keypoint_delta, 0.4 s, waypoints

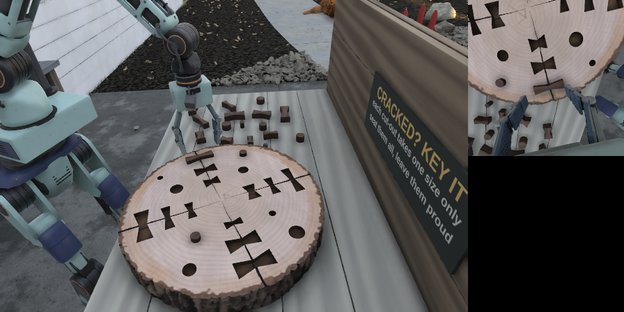R -136 459 701, -1 100 1, -92 0 -38, 90. Base. Camera 574, -5 59 80, 100 8 0

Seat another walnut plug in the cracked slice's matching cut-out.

R540480580458500495542500505
